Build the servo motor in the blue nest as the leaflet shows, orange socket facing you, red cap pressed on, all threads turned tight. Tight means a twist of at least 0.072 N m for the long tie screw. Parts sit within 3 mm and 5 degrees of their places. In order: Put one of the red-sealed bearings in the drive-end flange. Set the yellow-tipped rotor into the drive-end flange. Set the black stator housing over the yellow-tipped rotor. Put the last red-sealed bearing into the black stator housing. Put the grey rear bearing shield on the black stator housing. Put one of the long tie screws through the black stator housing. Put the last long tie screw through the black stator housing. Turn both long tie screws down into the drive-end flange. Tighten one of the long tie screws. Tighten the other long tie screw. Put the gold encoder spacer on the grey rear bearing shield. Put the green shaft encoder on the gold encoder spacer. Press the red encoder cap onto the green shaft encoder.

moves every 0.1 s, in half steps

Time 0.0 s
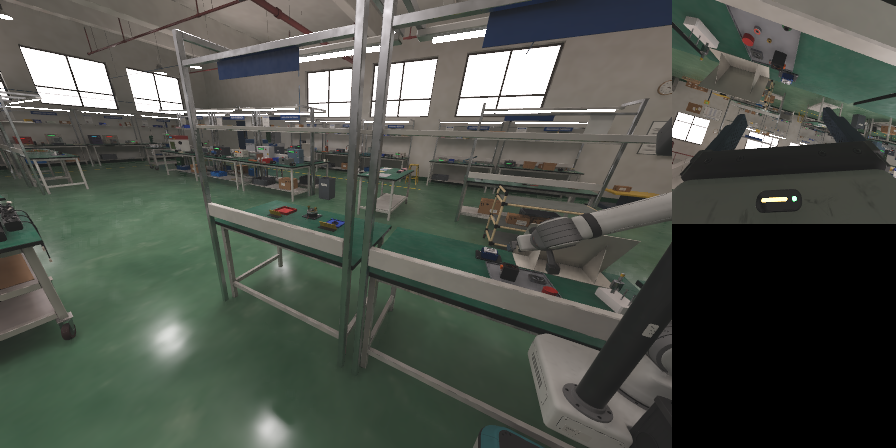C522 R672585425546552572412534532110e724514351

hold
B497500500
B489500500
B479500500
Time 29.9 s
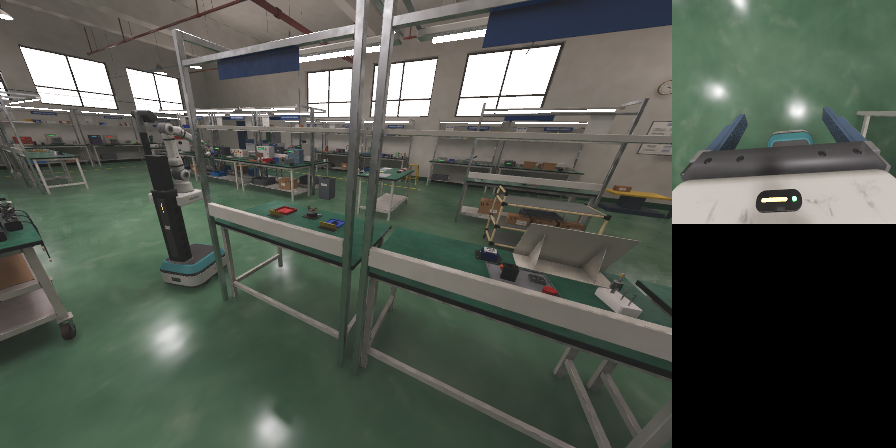C522 R156586888509590542598500480110e134501779

B539494479
R500500500 B537494480
B535494482
R498500499 B534494484
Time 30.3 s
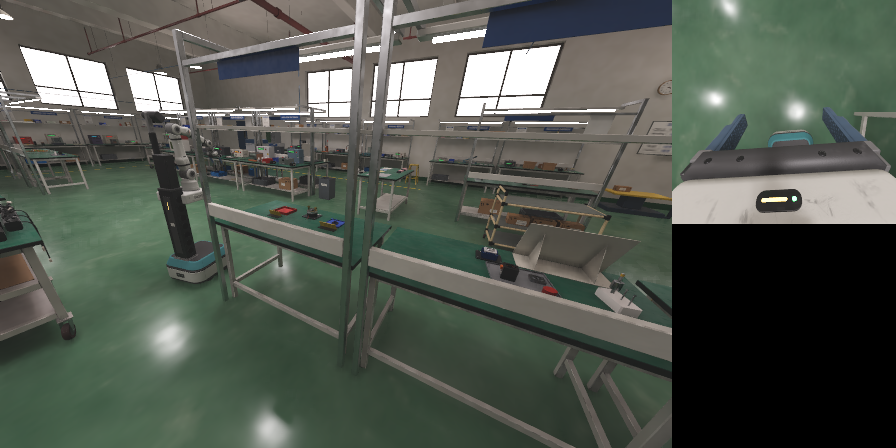C522 R171586905513590541596500471110e138501796

B533494485
B531494486
B528494488
B526494490
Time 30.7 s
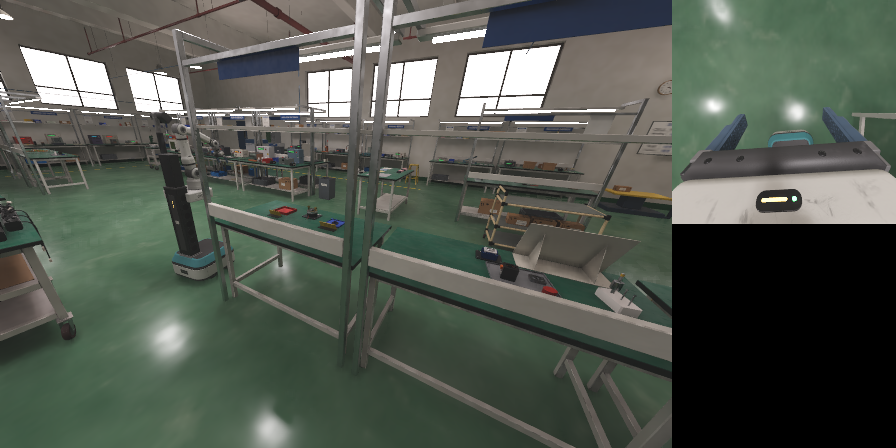C522 R182586914515590540594500465110e142501809

B525494492
B523494493
B521494494
B519494494
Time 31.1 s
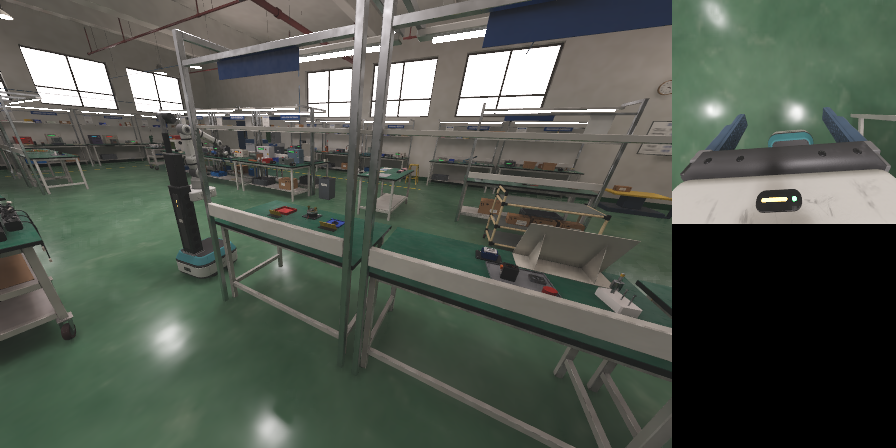C522 R191586924517590540592500460110e146501819

B516494494
B514494494
B513493494
B511493494
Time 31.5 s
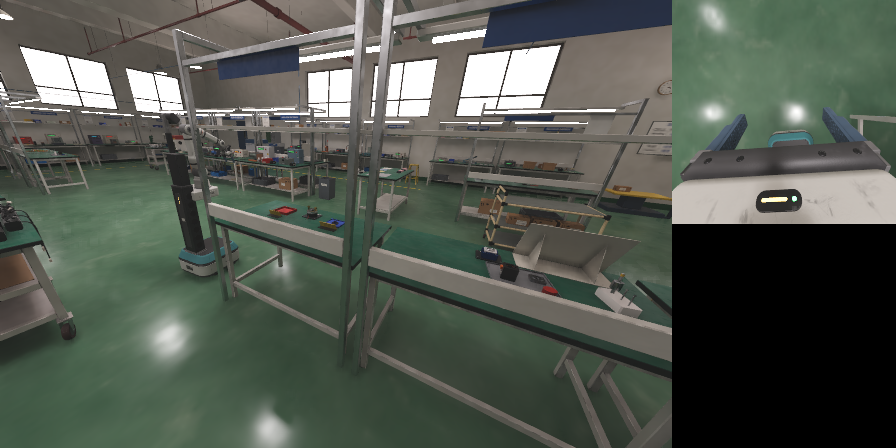C522 R196586929518590539591500458110e149501825

B508493496
B506493496
B504493495
hold
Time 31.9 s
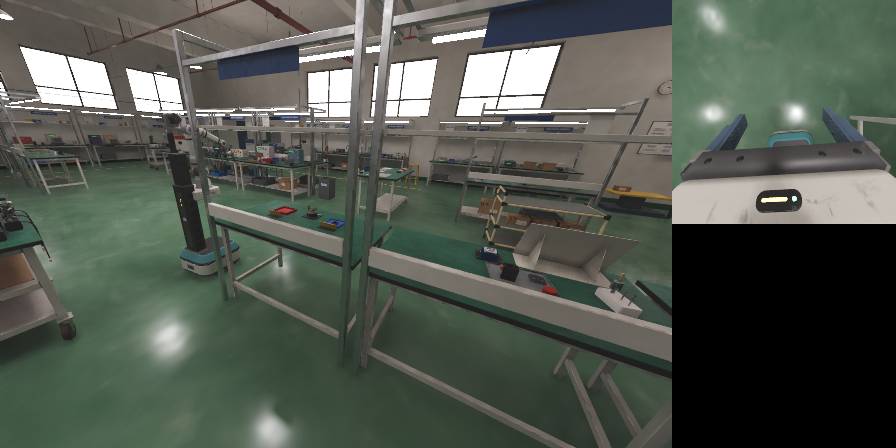C522 R198586931518590539591500458110e150501828

hold
B501493494
B504493492
B506493493
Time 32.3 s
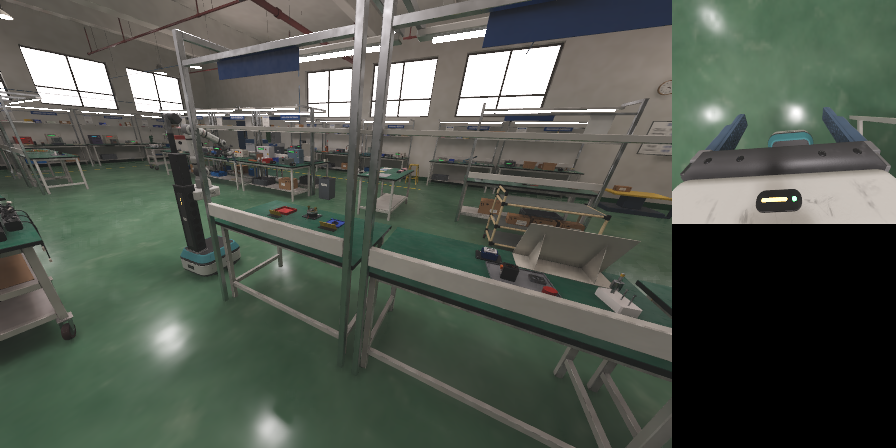C522 R200586931519590539590500457110e151501829

B508494494
B510494495
B513494495
B514494495
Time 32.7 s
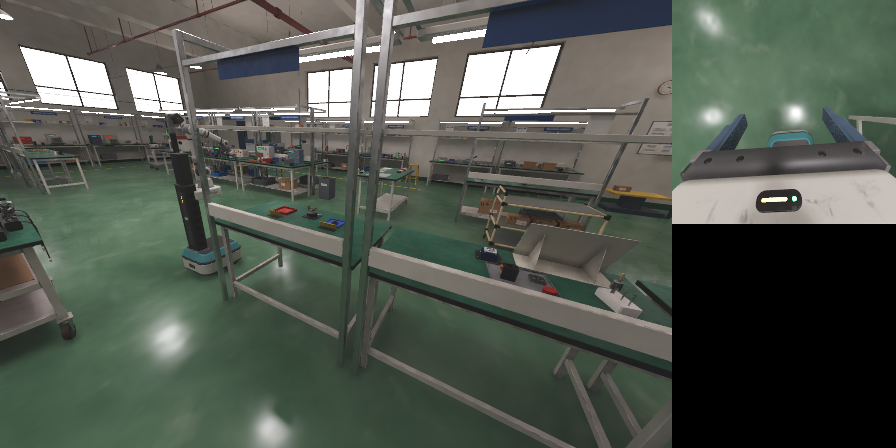C522 R205586934520590538589500454110e153501833

B516494495
B518494494
B521494493
B523494491
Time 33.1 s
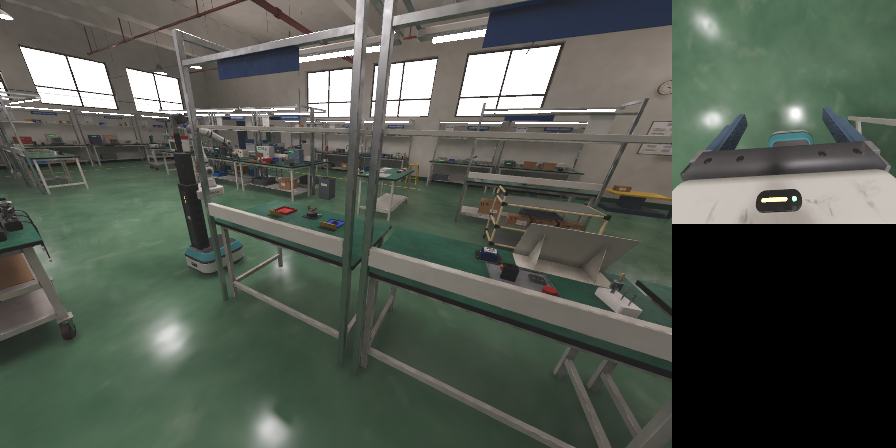C522 R211586939521590538588500452110e157501840

B524495491
B526495490
B528495489
B531495488
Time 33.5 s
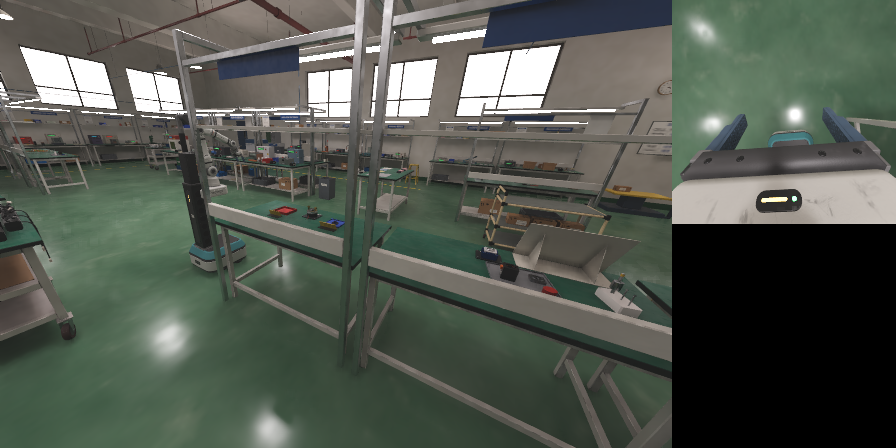C522 R222586946523590537585500447110e163501850

B532495487
B534495486
B536495485
B537496484
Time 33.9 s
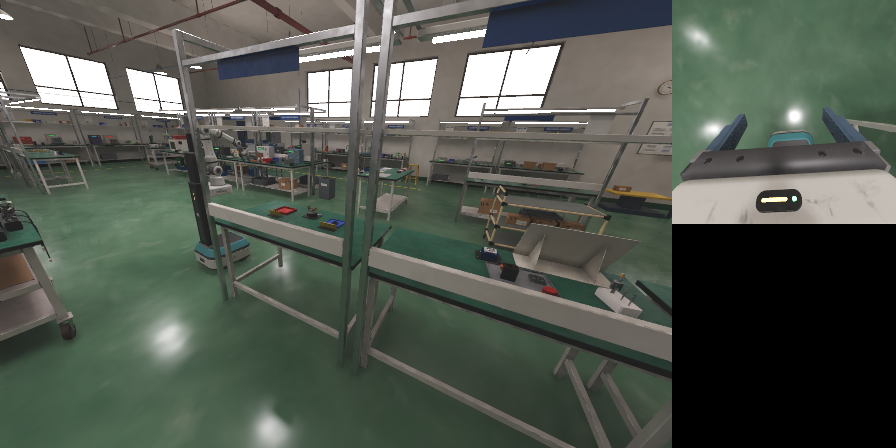C522 R234586954525590536582500443110e171501862

B539496482
B541496479
R502500501 B542496477
B543496476
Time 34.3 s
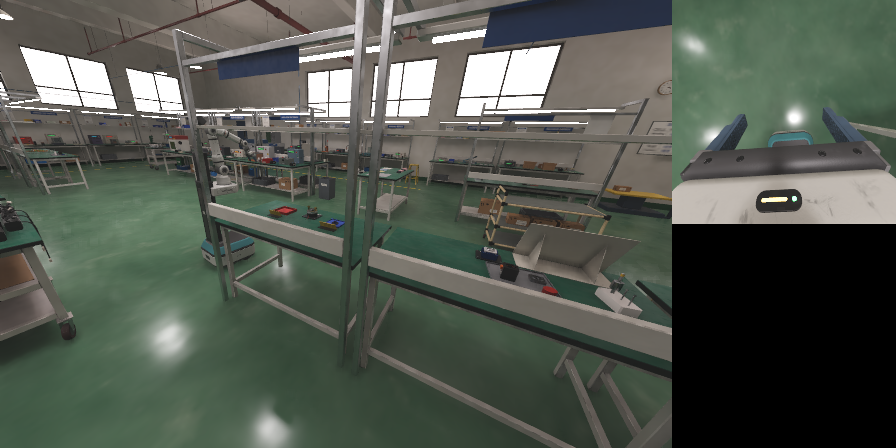C522 R253586965527590534578500437110e182501876

B545496475
B547496475
B548496473
B549496471
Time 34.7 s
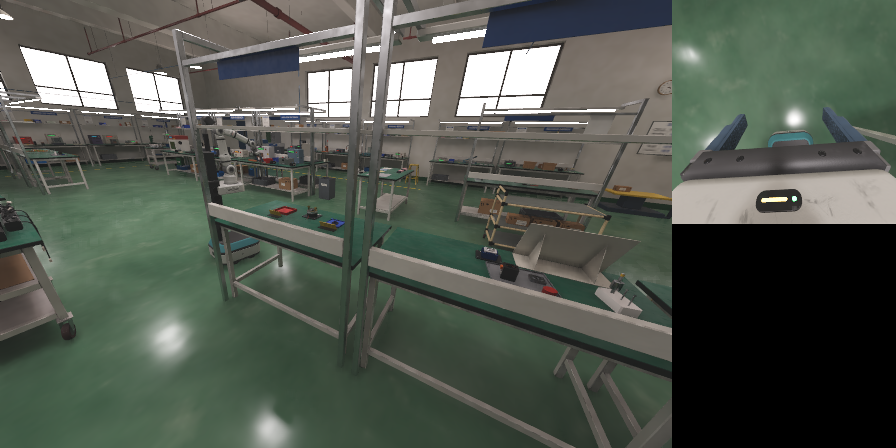C522 R272586974530590531573500432110e195501891

B550496470
B552496470
B553496468
B553496467
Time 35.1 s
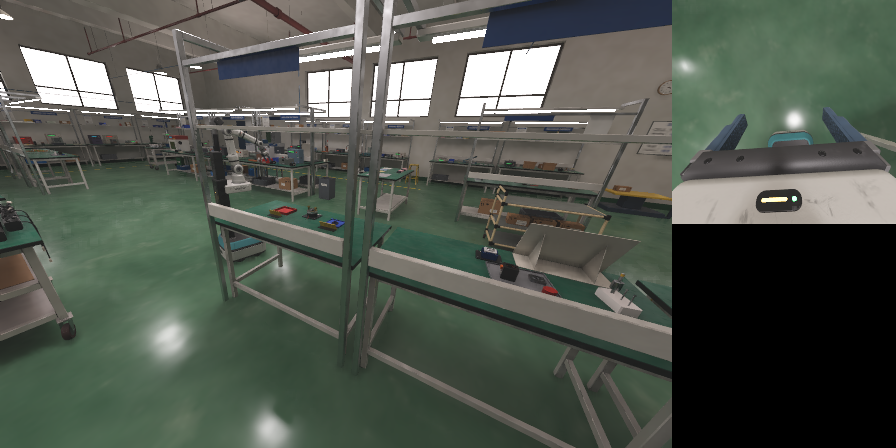C522 R295586983532590529567500426110e211501906

B554495467
B555495467
R503500499 B556495467
B557496468
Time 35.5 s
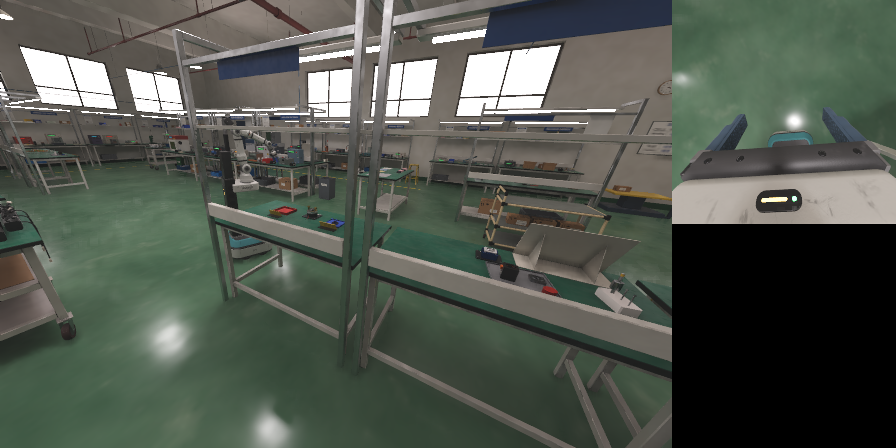C522 R321586988535590525559500419110e229501921

B558495467
B559495467
B559496467
B560495467
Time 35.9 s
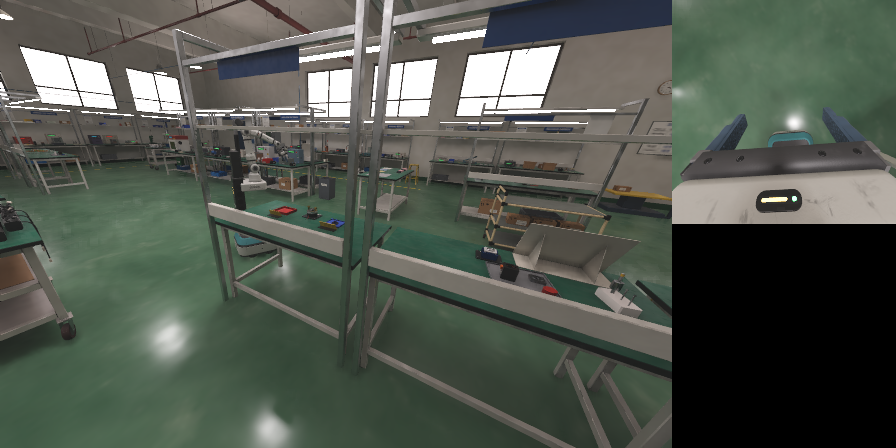C522 R345586992537590522552500414110e250501935

B560495466
B561495465
B561495465
B561495466
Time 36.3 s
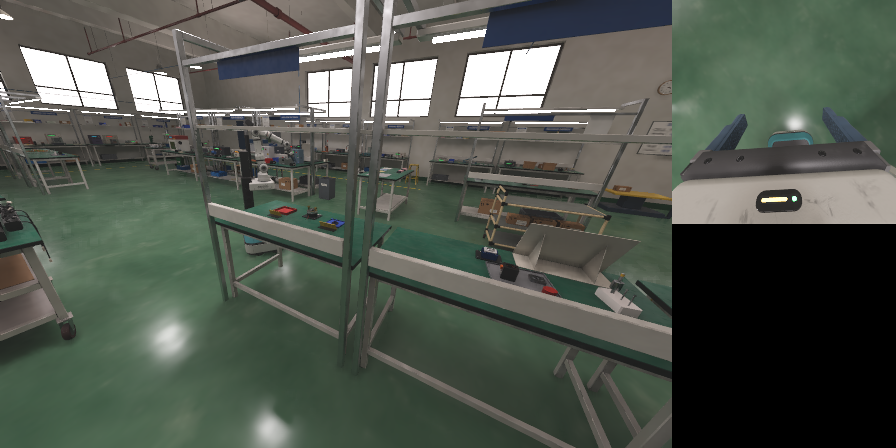C522 R377586994539590518541500409110e273501947

B560495466
B561495467
B561495466
B561495466
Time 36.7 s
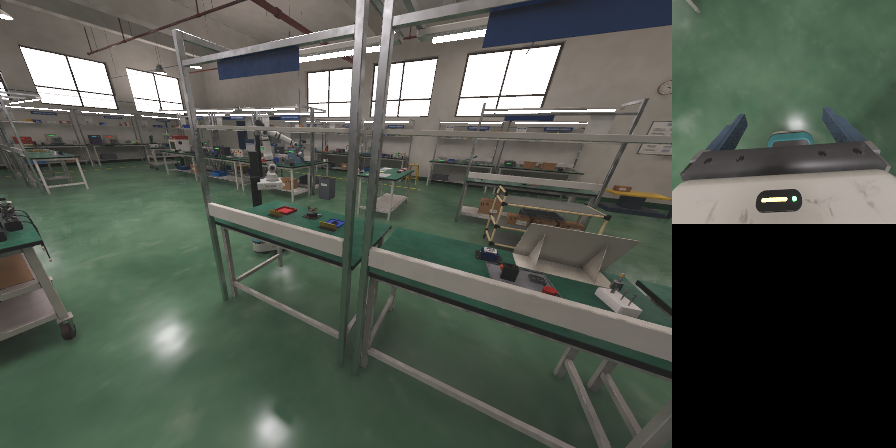C522 R402586993541590514533500406110e297501956

B560495466
B560495468
B560495468
B560495469
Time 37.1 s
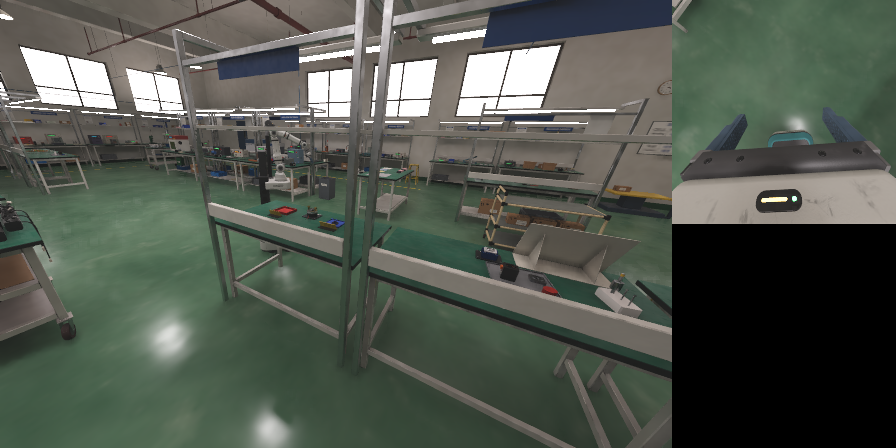C522 R430586988542590510523500403110e322501963

B560495469
B560495469
B559495469
B557495471
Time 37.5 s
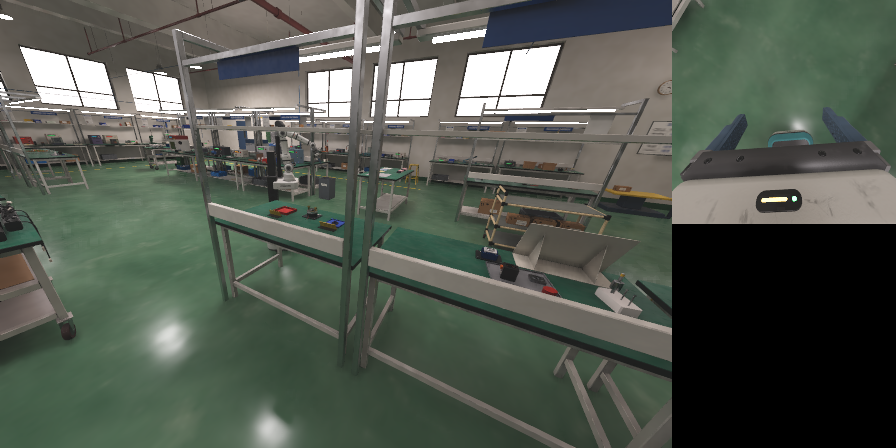C522 R460586980543590505511500401110e347501967

B556495472
B555495473
B554495474
B553495473
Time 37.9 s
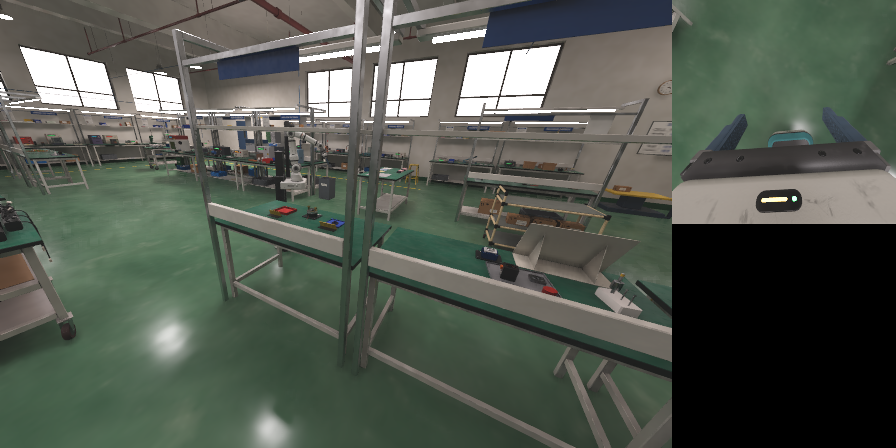C522 R482586972543590501503500400110e371501969

B552495474
B551495476
B549496476
B547496477
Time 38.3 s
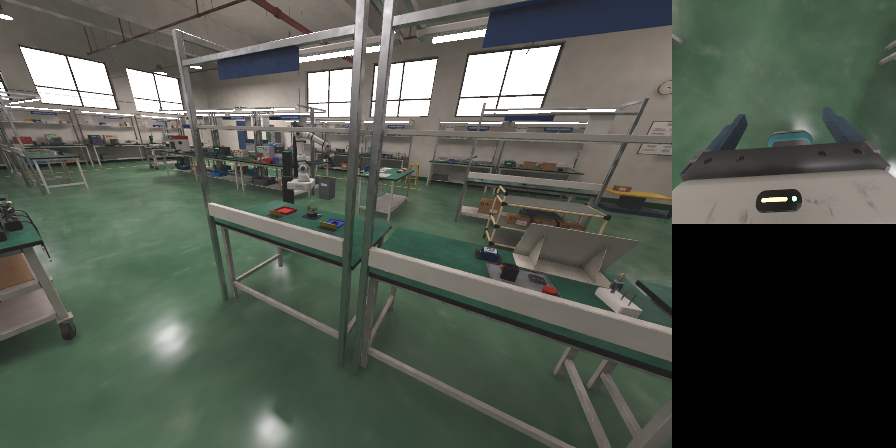C522 R507586960543590497493500400110e393501968

B546496478
B545495478
B543496479
R499500502 B541496481
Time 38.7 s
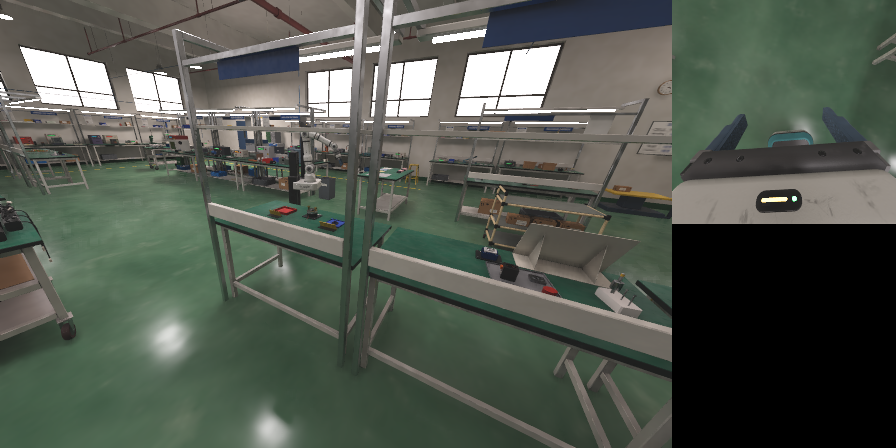C522 R526586949543590493485500401110e413501966

B540496482
B538496483
B536496483
B535495484
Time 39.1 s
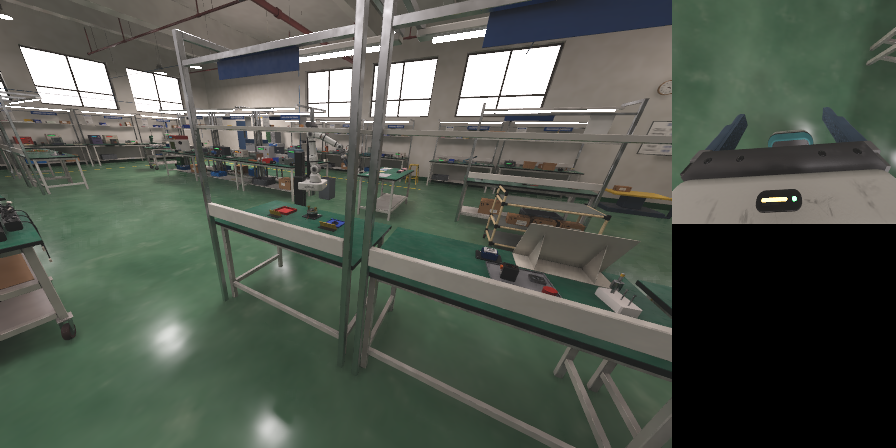C522 R542586938542590490478500403110e430501963

B534495486
B531496488
B529496490
B528496491
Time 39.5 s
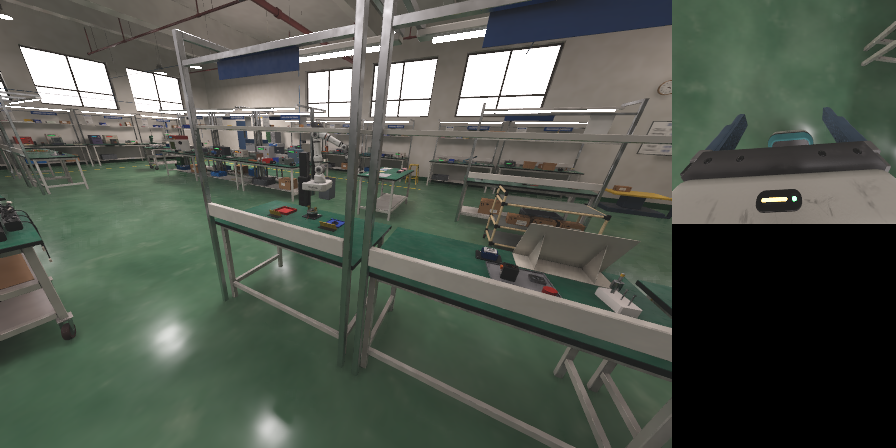C522 R554586928541590488472500404110e444501960

B527496491
B525496492
B523496492
B521495493
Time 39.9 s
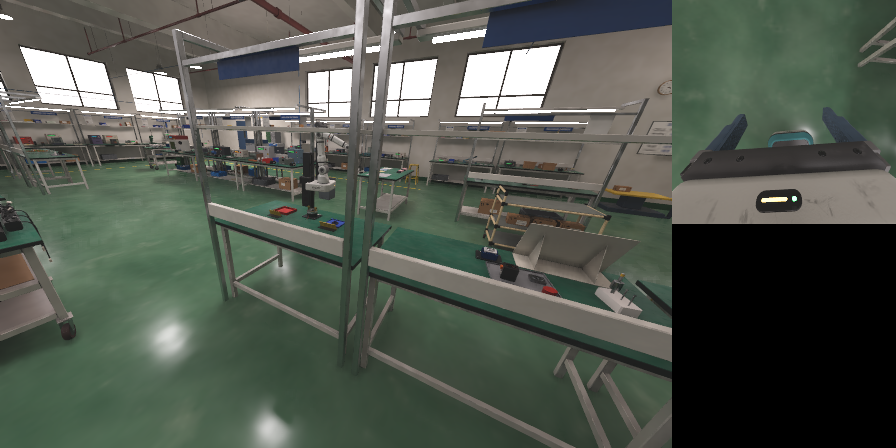C522 R562586921541590486468500405110e455501956

B519495493
B517495493
B515495494
B513495495
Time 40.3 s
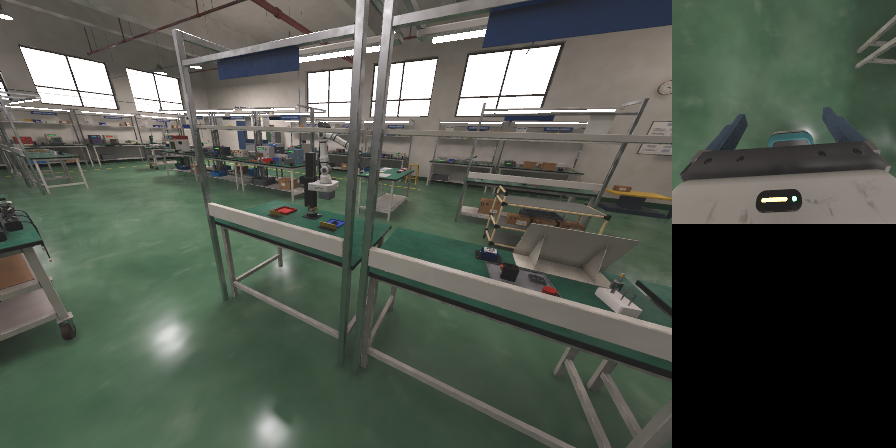C522 R570586915540590485465500406110e463501954

B511495495
B509495495
B507495495
B505495495
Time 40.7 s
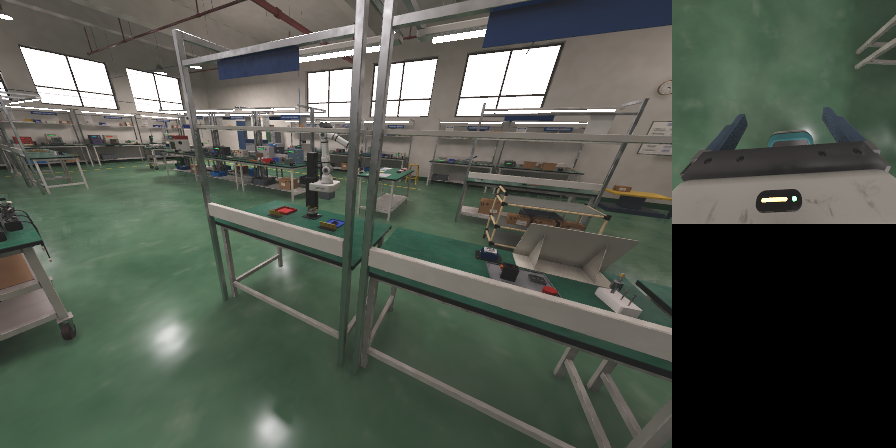C522 R574586912540590485464500407110e467501952

B503495495
hold
hold
hold
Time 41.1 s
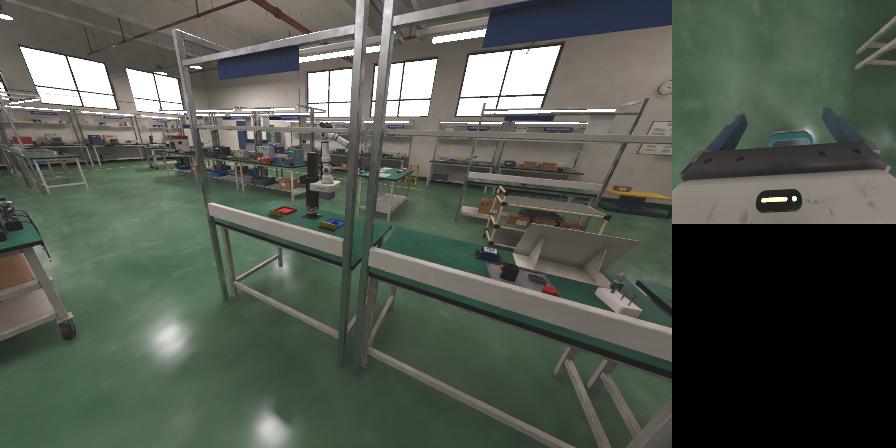C522 R574586912540590485464500407110e468501952

B501500500
B503500500
B505500500
B509500500
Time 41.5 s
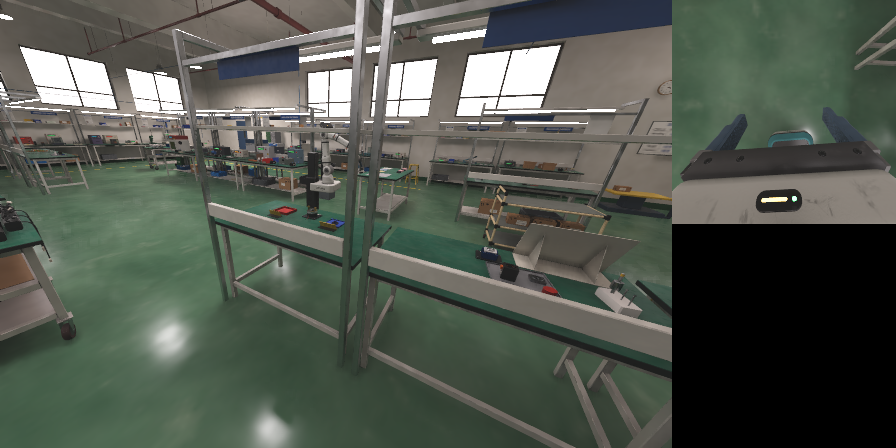C522 R576586911540590484464500407110e469501951

B513500499
B516500500
B520501500
B524501500
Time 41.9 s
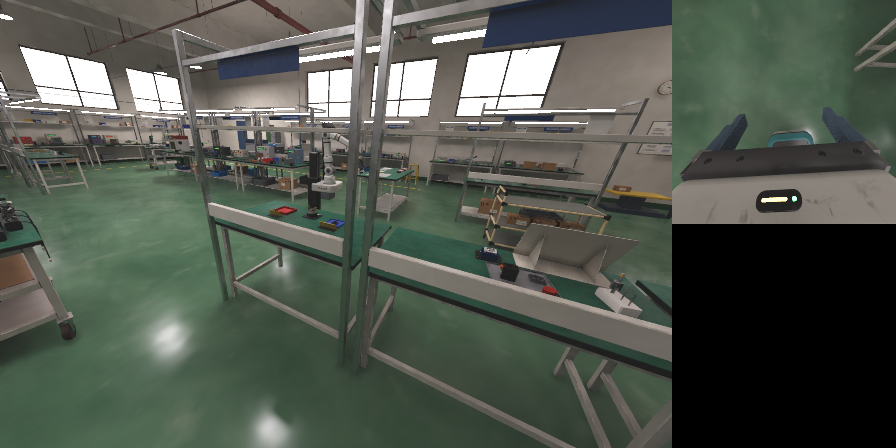C522 R582586908540590484464500407110e476501949

B527501499
B530501499
B533501498
B536501497
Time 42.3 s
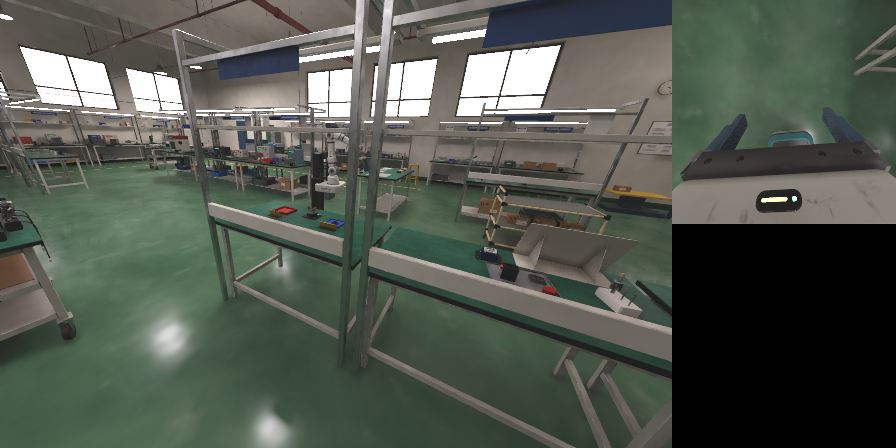C522 R592586904540590484463500407110e487501944

B539501495
B541501494
B543501493
B546501493
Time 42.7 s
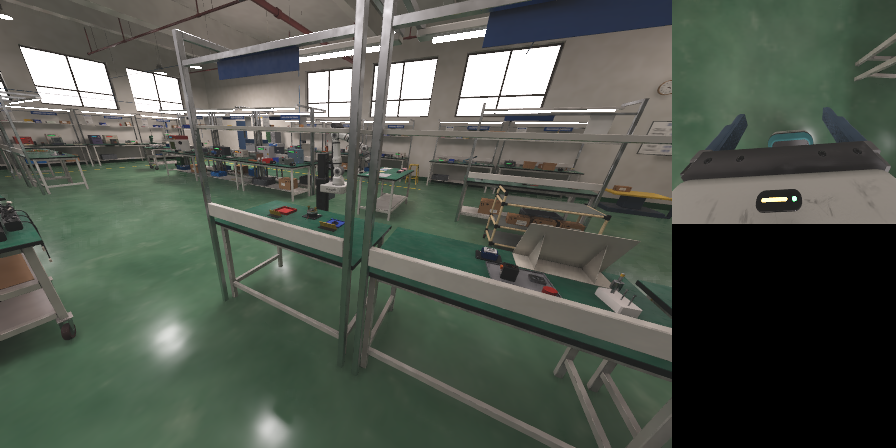C522 R609586896540590484463500407110e504501938

B549501492
B550501491
B552501490
B554501490
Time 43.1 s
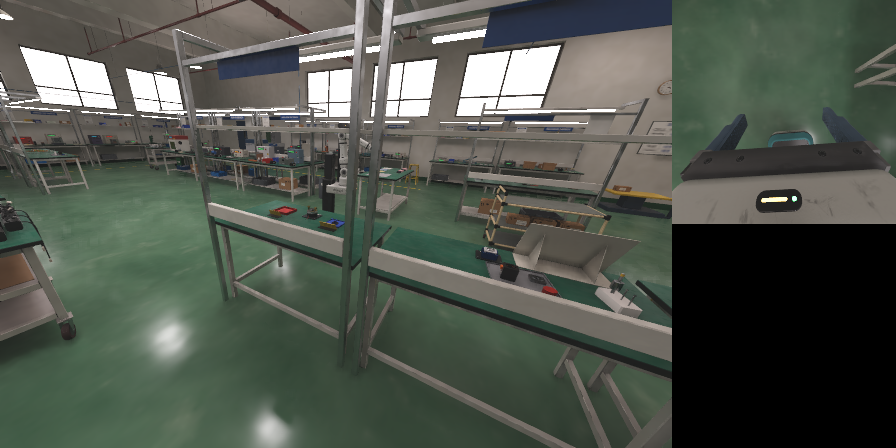C522 R629586886540590483462500408110e524501930

B555500489
B556500488
B557500488
B558499488
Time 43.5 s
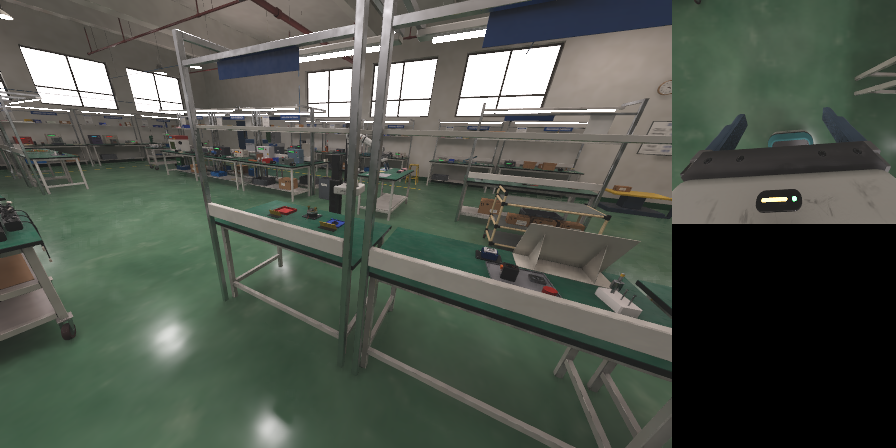C522 R648586877540590483461500408110e546501920

B558499487
B558499488
B559498489
B559498489
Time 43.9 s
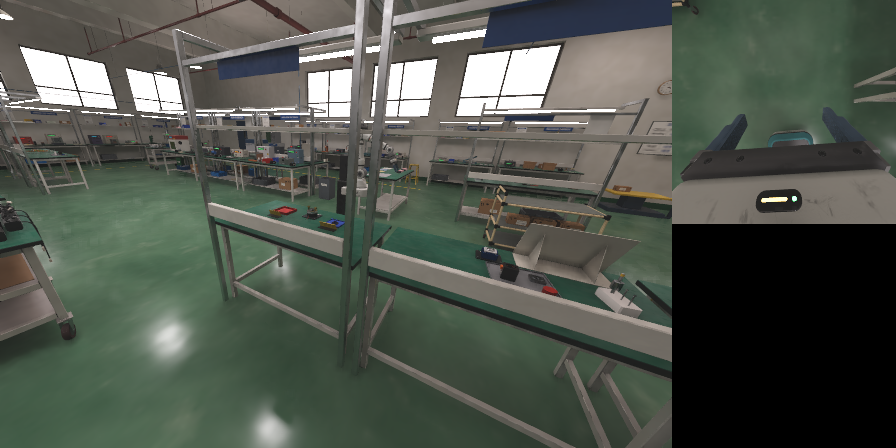C522 R673586863539590482459500409110e569501910

B558498491
B557498492
B557498493
B556498494
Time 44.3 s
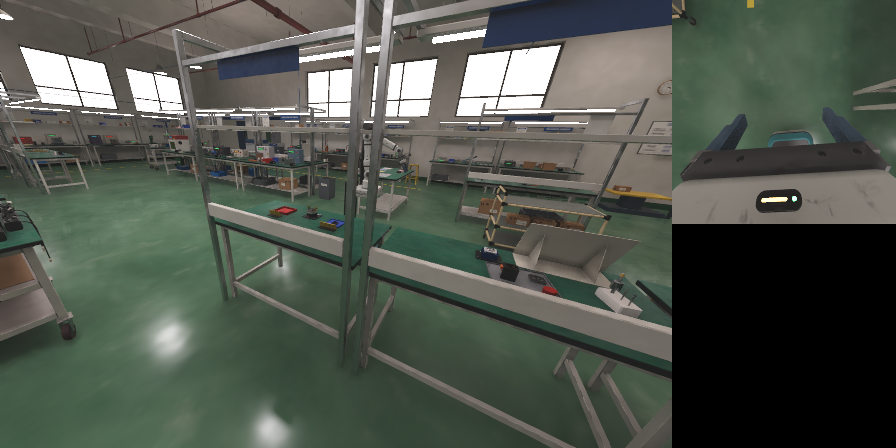C522 R694586851539590481456500410110e592501900

B554498495
B553498497
B552498498
B550499499
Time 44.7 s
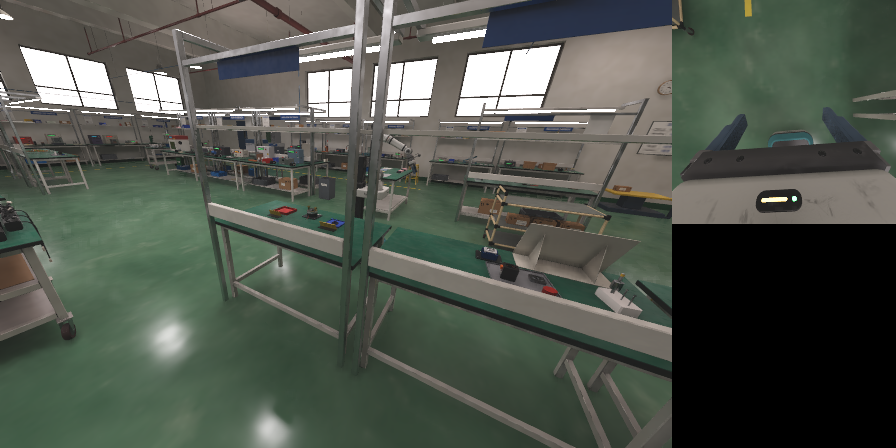C522 R712586840539590480455500411110e612501890

B547499500
B545499499
B543499498
B541499499
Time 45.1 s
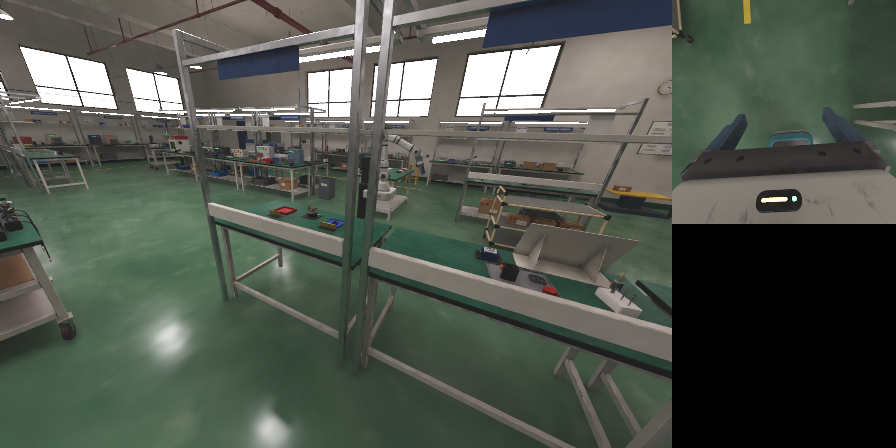C522 R731586828538590480454500411110e630501881

B538498499
B535498499
B532498501
B529498503
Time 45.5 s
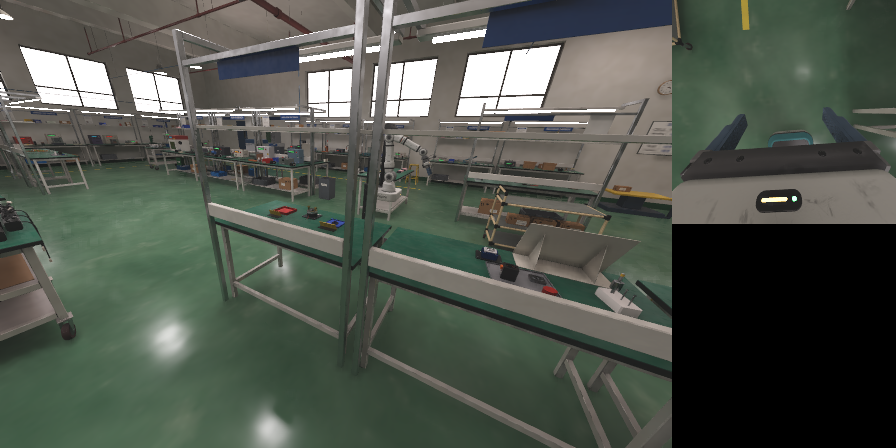C522 R744586820538590479452500412110e644501874

B526498504
B522498504
B519498504
B516498504
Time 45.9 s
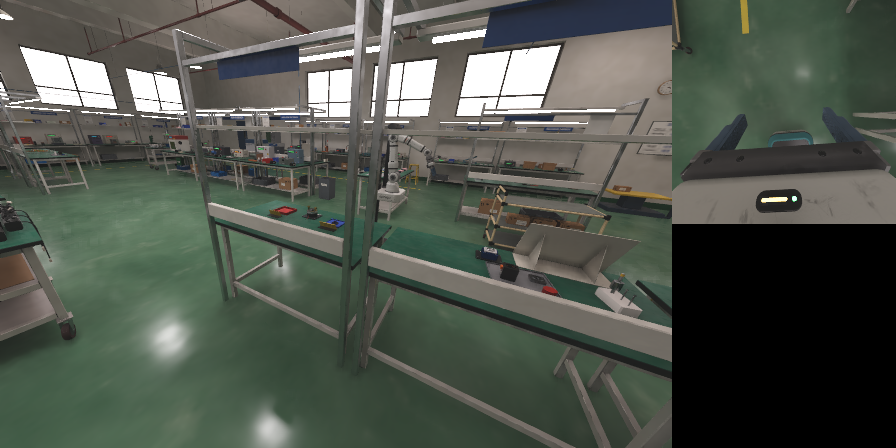C522 R752586815538590479452500412110e652501869

B512498503
B509498503
B505498503
B502498503
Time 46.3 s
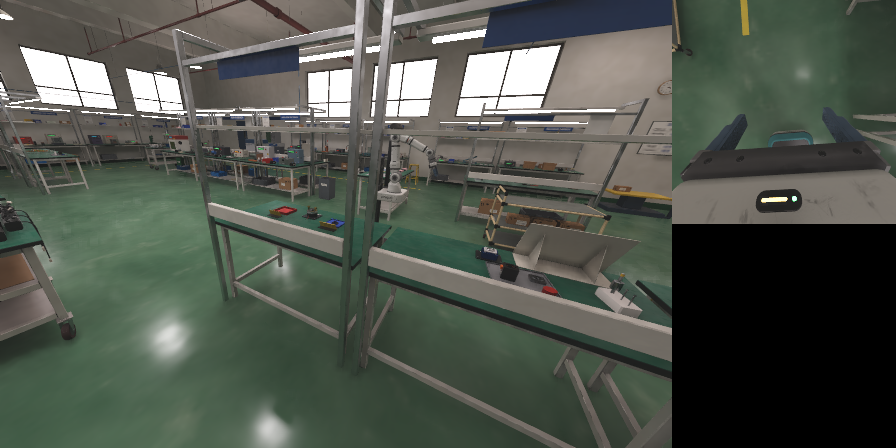C522 R756586813538590479452500412110e656501867

B502498503
B505498503
B509498502
B512498502
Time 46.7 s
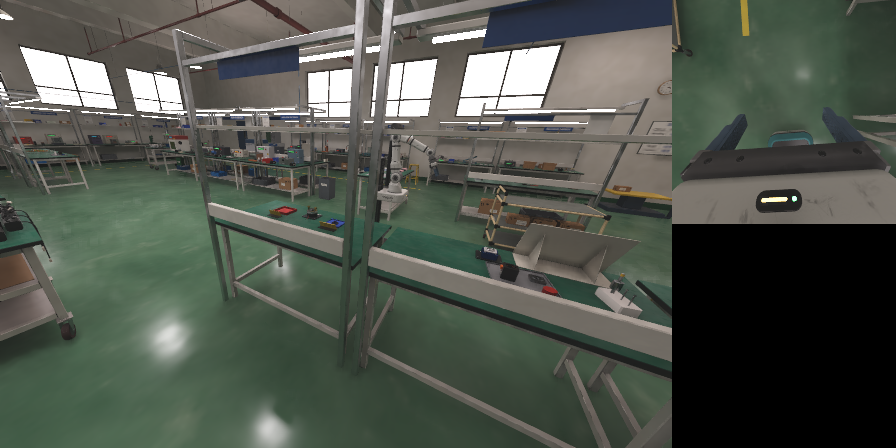C522 R757586812538590479452500412110e658501866

B515498501
B519498500
B522498499
B525499500
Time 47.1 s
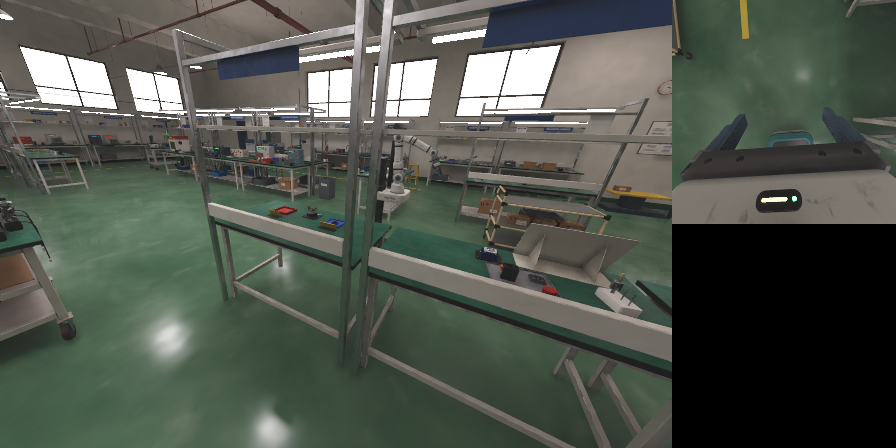C522 R763586808538590479451500413110e665501862

B529499501
B532499500
B534500500
B537500501
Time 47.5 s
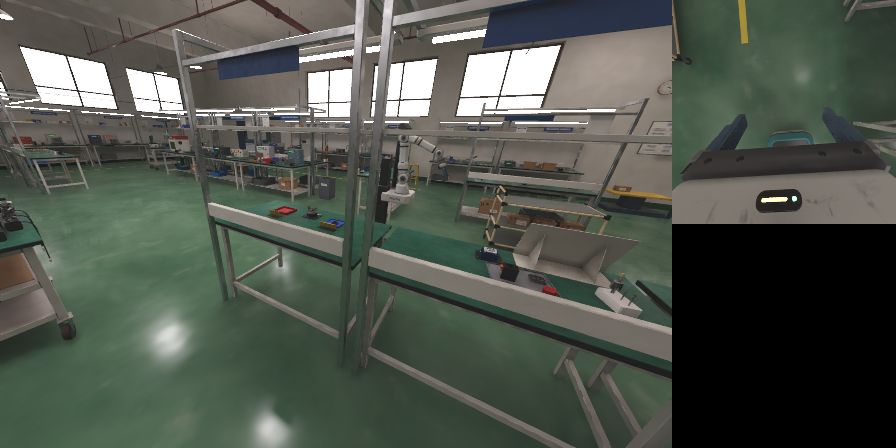C522 R776586800538590479451500413110e676501855

B540500500
B543500499
B545500498
B547501497
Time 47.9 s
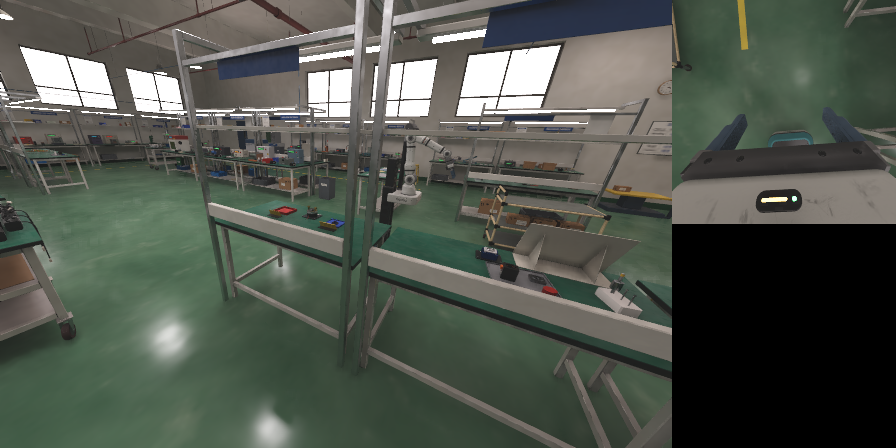C522 R791586790537590478450500413110e692501846

B549501496
B551500495
B552500494
B553500494
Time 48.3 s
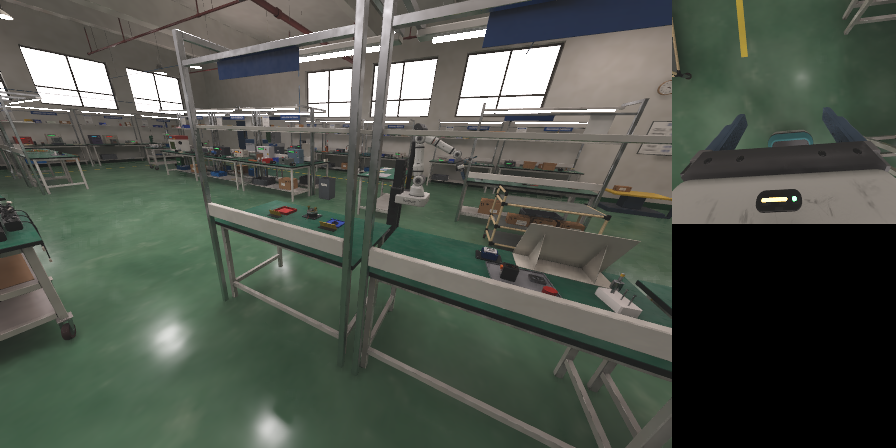C522 R809586778537590478449500414110e711501835

B555500493
B557500493
B557500494
B558500493
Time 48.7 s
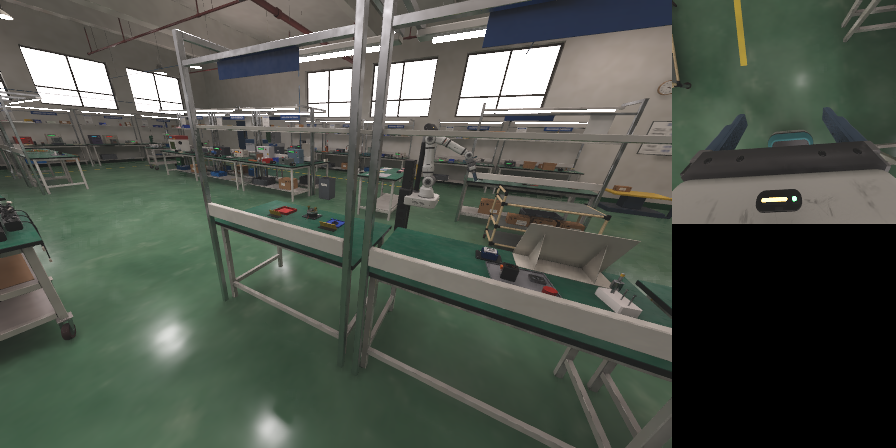C522 R826586766537590477448500415110e732501823

B558500493
B559500494
B559500494
B558500494
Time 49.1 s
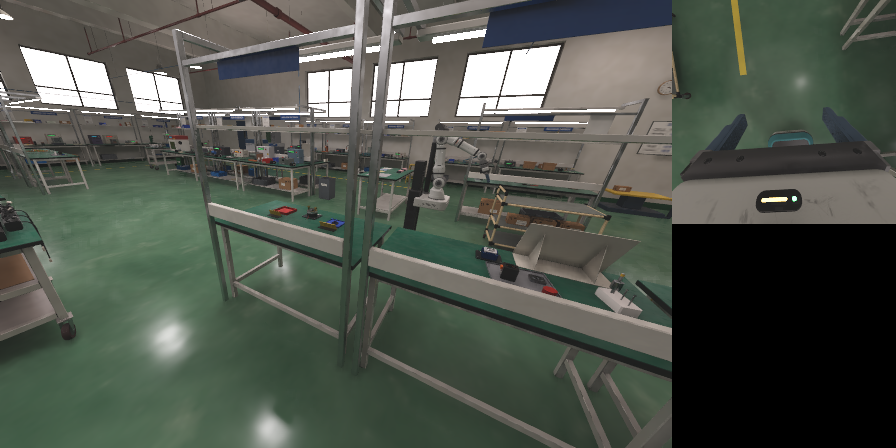C522 R850586749537590477447500415110e753501810

B558500494
B558500494
B557500494
B556500494
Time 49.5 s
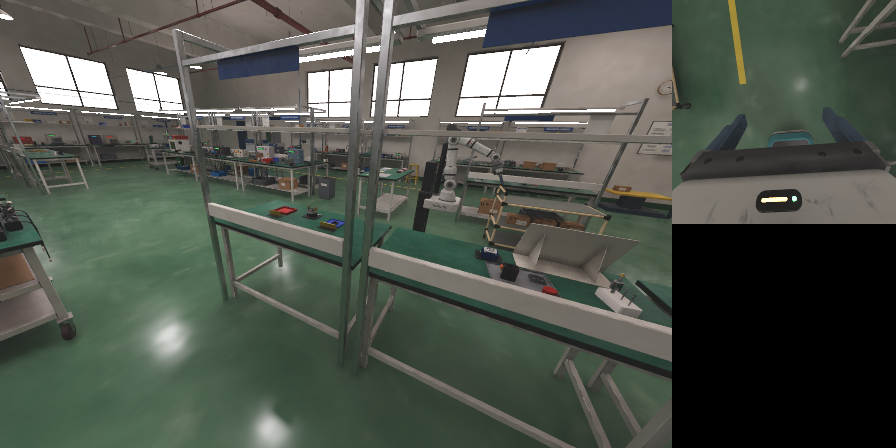C522 R870586734536590476445500416110e774501797

B555500494
B553499494
B552499495
B550499497
